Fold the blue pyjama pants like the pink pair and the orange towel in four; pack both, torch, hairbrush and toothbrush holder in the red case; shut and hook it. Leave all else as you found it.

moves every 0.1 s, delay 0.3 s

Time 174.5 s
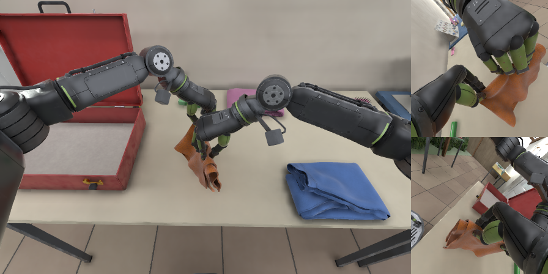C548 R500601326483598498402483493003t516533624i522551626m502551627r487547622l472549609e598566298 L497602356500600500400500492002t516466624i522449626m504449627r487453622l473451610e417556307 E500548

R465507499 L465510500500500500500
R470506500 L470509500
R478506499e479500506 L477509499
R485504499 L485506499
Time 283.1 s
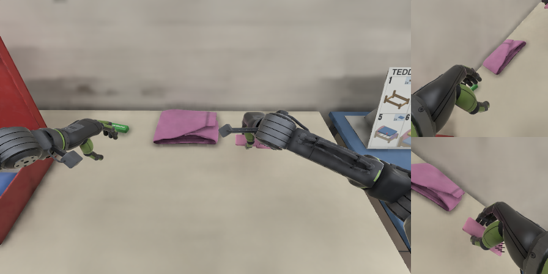C548 R535617354501598517501483598034t515518624i521568626m504568625r488572621l472565609e603586287 L427612343509596525466526410056t515488624i521418625m504418625r488417621l472415609e370558249 E500548

B500536499
B500527500
B500518500
B500508500
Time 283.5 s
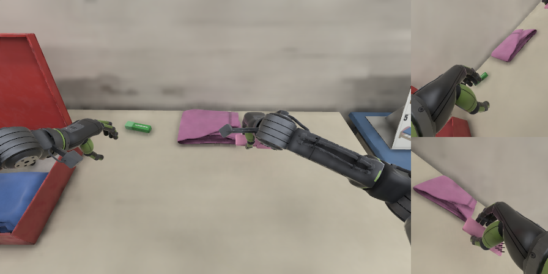C548 R535617354501598517501483598034t515518624i521568626m504568625r488572621l472565609e602586287 L428612343509596525466526410056t515488624i521418625m504418625r488417621l472415609e369558250 E500548

hold
hold
L504500509 B500500500
L504503520499498500500
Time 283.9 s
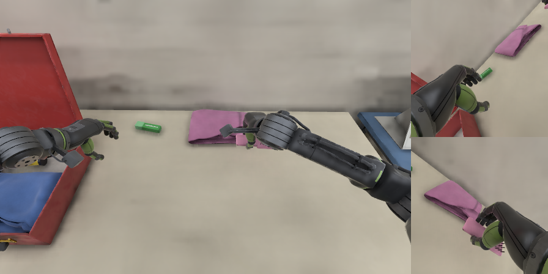C548 R536617354501598517501483598034t515518624i521568626m504568625r488572621l472565609e605586287 L428612343509596525466526410056t515488624i521418625m504418625r488417621l472415609e371558250 E500548

L508506532498497500500
L511508540498497501500
L514510543498497502500
L514512543498497502500
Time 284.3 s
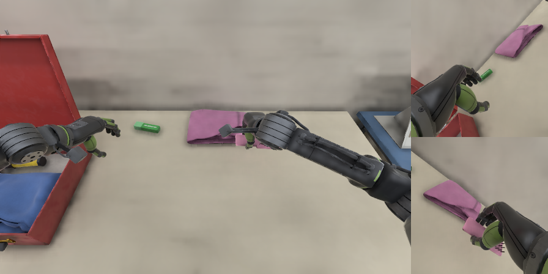C548 R535617354500598517501483598034t515518624i521568626m504568625r488572621l472565609e603586287 L428613348509597524467526409056t515488624i521418625m504418625r488417621l472415609e371560254 E500548

L513513542498497501500
L512515540499497501500
L511519539499497501500e529510534
L511521538499497501500
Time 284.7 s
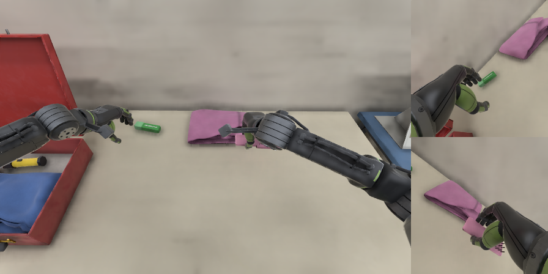C548 R535617354501599517501483598034t515518624i521568626m504568625r488572621l472565609e603586287 L434618366506598521471522407056t515488624i521418625m504418625r488417621l472415609e380568271 E500548

L509520535500497501500
L508520529500498501500
L506516521500498501500
L504510513
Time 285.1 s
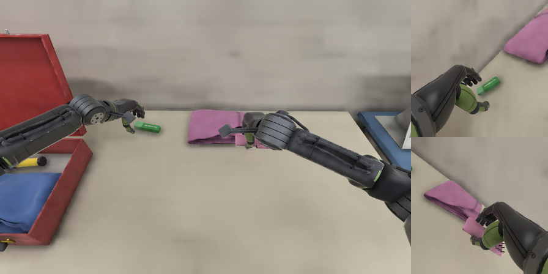C548 R535617354501598517501483598034t515518624i521568626m504568625r488572621l472565609e603586287 L438626383505598518475518405056t515488624i521418625m504418625r488417621l472415609e392573286 E500548

L501505506500499500500
hold
hold
hold
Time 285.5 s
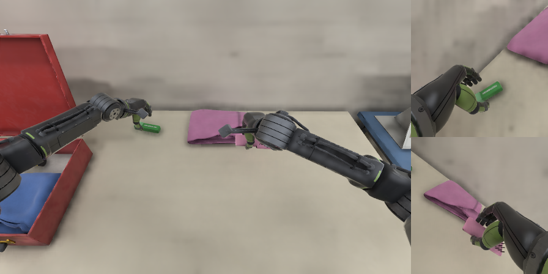C548 R535617354501598517501483598034t515518624i521568626m504568625r488572621l472565609e603586287 L441633393504598517477517404056t515488624i521418625m504418625r488417621l472415609e402576293 E500548

L501501502
L501504504
L502508506499500500500
L502511506498500501500
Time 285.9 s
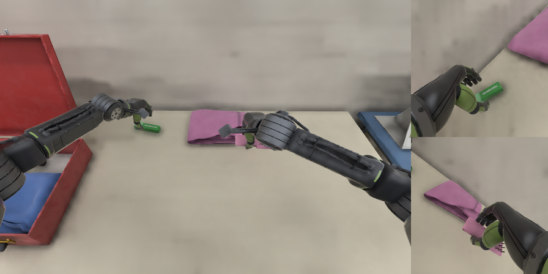C548 R535617354501598517501483598034t515518624i521568626m504568625r488572621l472565609e603586287 L441634394504599517477517404056t515488624i521418625m504418625r488417621l472415609e403576294 E500548

L502512504498500501500
L501512502
L500512500
L500511500
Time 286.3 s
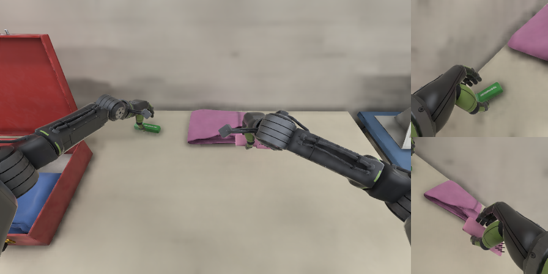C548 R535617354501599517501483598034t515518624i521568626m504568625r488572621l472565609e603586287 L441638397503599515477515404056t515488624i521418625m504418625r488417621l472415609e407578296 E500548

L500508499
L501504499
L501501499
hold
